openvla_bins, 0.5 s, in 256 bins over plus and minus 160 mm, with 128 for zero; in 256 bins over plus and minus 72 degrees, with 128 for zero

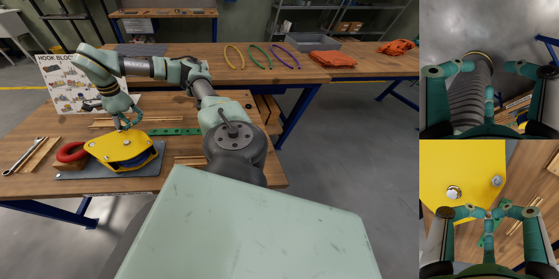R -318 -59 567, 0 64 77, 10 -77 63, 12, tips 0 -15 132, 12 6 132, -12 6 132. L -493 462 1, 0 64 77, -98 -16 13, 57, tips 0 36 138, 32 -18 138, -32 -18 138. Base. Head -73 50. Camera 1354, 0 -64 -77

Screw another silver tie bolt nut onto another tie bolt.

104 193 79 128 97 92 0 128 128 128 128 128 128 128 128 128 128 128 128 128 128 128 102 128 128 128 128 128 128 128 128 128 128 128 128 128 128
